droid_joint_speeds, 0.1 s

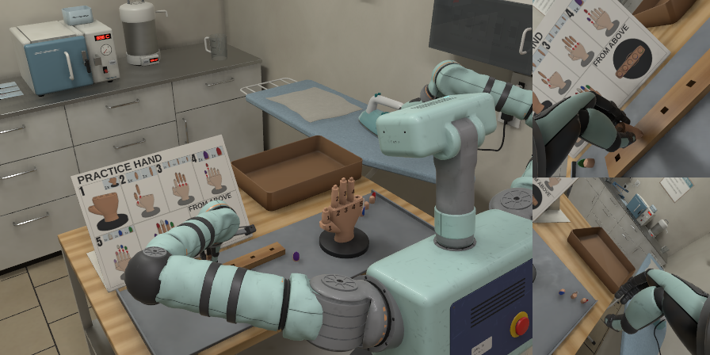R joints 95 98 -62 105 119 -85 52, 517 -364 274, 0 0 -100, 100 9 0, 28, tips 13 19 104, 18 60 105, 3 60 105. L joints 91 74 -86 111 76 -67 88, 566 232 69, 0 0 -100, -100 2 0, 12, tips 13 -26 104, 18 -51 105, 3 -51 105. Torso joints 203. Base. Camera -397 649 881, 75 -45 -49, -53 -85 -3

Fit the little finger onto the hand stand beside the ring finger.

[0.00, -0.01, 0.00, -0.01, 0.00, 0.00, 0.00, 0.65, 0.000, 0.000, 0.000, 0.000, 0.000, 0.000, 0.000, 0.000, 0.000, 0.34, -0.14, 0.11, -0.25, 0.54, -0.28, -0.19, 1.00, 0.000, 0.000, 0.000, 0.000, 0.000, 0.000, 0.001, 0.017, -0.006, -0.001, 0.000, 0.000, 0.00]
